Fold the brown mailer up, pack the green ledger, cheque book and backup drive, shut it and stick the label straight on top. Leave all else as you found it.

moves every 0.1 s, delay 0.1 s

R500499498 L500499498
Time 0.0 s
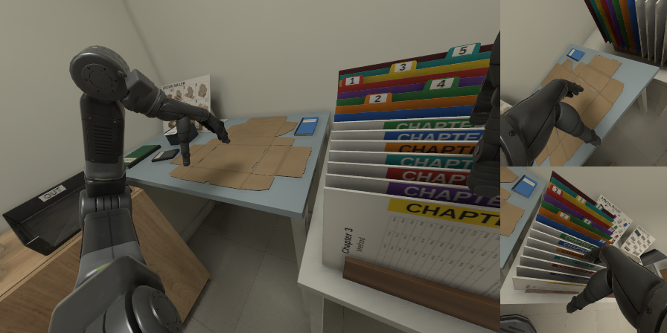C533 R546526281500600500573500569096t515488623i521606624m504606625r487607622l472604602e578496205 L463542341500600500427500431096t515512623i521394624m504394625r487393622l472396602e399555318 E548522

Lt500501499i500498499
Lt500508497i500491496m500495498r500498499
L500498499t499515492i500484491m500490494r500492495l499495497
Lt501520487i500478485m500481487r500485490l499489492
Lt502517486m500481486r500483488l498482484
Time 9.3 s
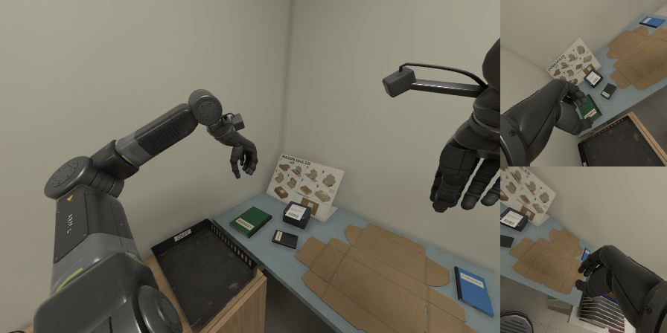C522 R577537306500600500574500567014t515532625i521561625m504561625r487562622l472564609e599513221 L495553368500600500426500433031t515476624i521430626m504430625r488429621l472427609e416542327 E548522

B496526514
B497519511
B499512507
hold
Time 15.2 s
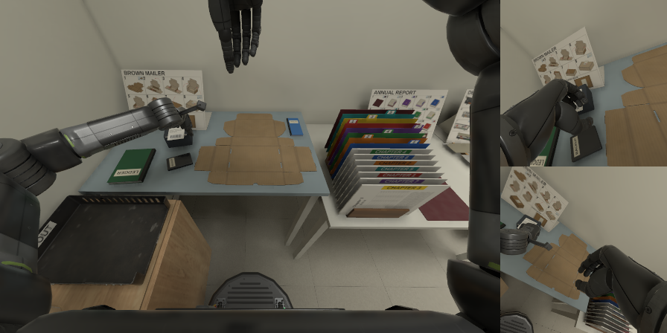C549 R491527340500600500500500600014t515532625i521561625m504561625r487562622l472564609e565502299 L440603391505596528534525410031t515476624i521430626m504430625r488430621l472427609e391557295 E500549

L521488513509505509500e518481514
L518488511508504508500e518482513
L516489508507504507500e516485510
L513488507507504506500e512487507
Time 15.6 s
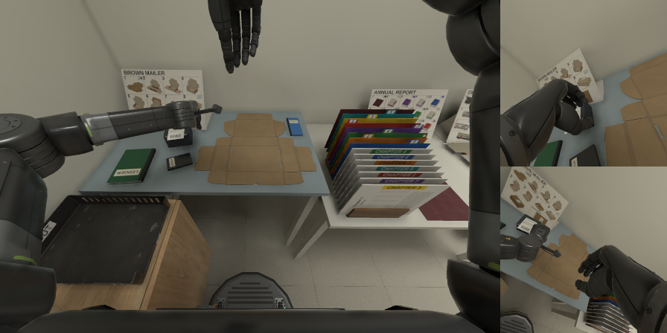C549 R491527340500600500500500600014t515532625i521561625m504561625r487562622l472564609e565503299 L448599397495591540524540412031t515476624i521430626m504430625r488430621l472427609e399549301 E500549

L509492505505503505500e509491505
L507493504504502504500e508492504
L505493503503501503500e505493502
Le504498502
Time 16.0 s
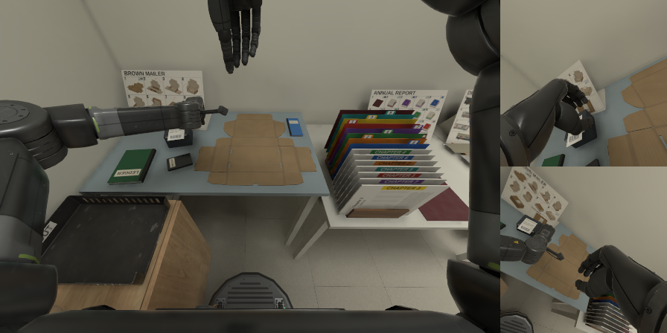C549 R491527340500600500500500600014t515532625i521561625m504561625r487562622l472564609e565502299 L451595400491588547518548414031t515476624i521430626m504430625r488429621l472427609e403544304 E500549

hold
hold
hold
hold
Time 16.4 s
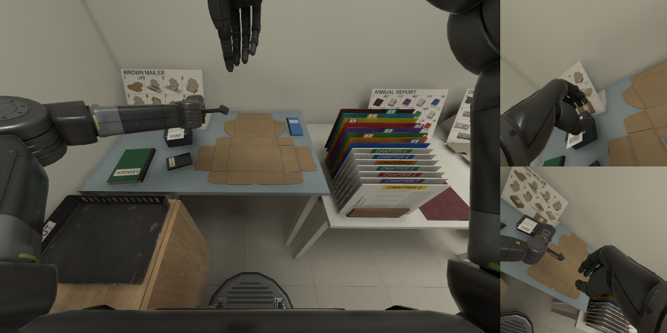C549 R491526340500600500500500600014t515532625i521561625m504561625r487562622l472564609e565502299 L451594400491588547517548414031t515476624i521430626m504430625r488429621l472427609e404543304 E500549

hold
R500500499500500501500
R498502498499501504500
R495504497497502508500e505501501
R493505497495503511500e507500500
R491506496493504515500e508501500
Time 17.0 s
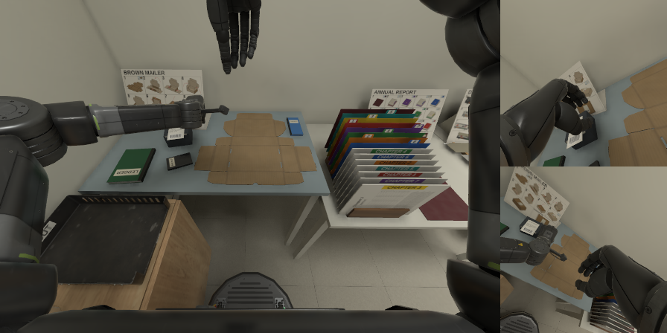C549 R489527339496600499501501600014t515532625i521561625m504561625r487562622l472564609e566503299 L451595400491588547518548414031t515476624i521430626m504430625r488430621l472427609e404543304 E500549

R488507495491506518500e510504501
R486507494489508522500e511505501
R484506492486510525500e513505501
R482504491483512528500e515507501
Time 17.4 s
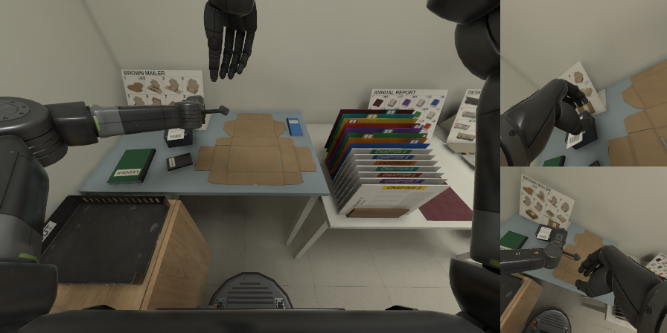C549 R483531338473596489506513599014t515532625i521561625m504561625r487562622l472564609e570504300 L451595400491588547518548414031t515476624i521430626m504430625r488430621l472427609e404543304 E500549

R483500491480514529500e516507501
R484497491476517531500e518508501
R485493493471520534500e519508500
R487489496466522535500e520510500
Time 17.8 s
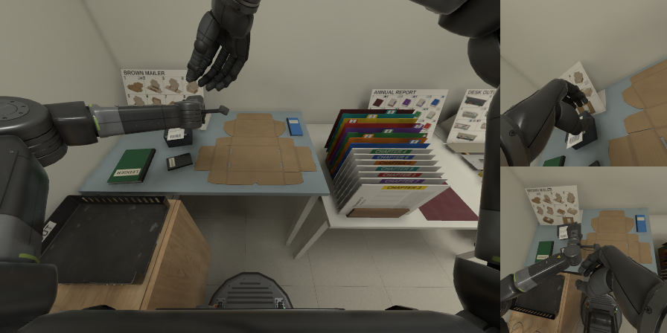C549 R474531334435572475513543589014t515532625i521561625m504561625r487562622l472564609e576506300 L451595400491588547517548414031t515476624i521430626m504430625r488430621l472427609e404543304 E500549

R492484501462524536500e521511499
R497480507459526536500e522512498
R504480514455527537500e523513497
R511480521451528537500e523513497 L501498499
